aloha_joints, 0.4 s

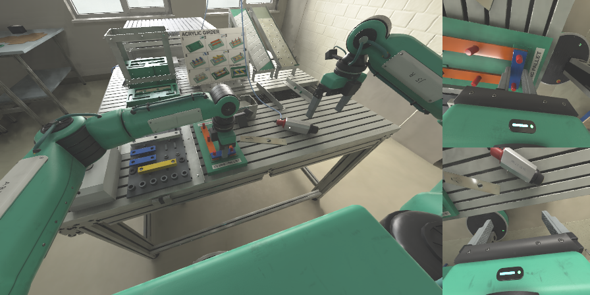R joints 80 82 -57 112 -83 112 -150, 449 -491 181, 0 -1 -100, 0 -100 1, 110. L joints 86 -1 -85 90 86 -95 0, 490 -146 46, 0 0 -100, -100 0 0, 25. Torso joints 489. Camera 130 -27 479, 65 -20 -74, -30 -95 0
[1.506, -0.012, -1.484, 1.569, 1.505, -1.658, 0.004, 0.22, 1.402, 1.435, -0.989, 1.950, -1.442, 1.962, -2.610, 1.00, 0.489]

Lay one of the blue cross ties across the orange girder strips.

[1.505, -0.015, -1.486, 1.566, 1.503, -1.658, 0.004, 0.33, 1.402, 1.435, -0.989, 1.950, -1.443, 1.962, -2.610, 1.00, 0.489]
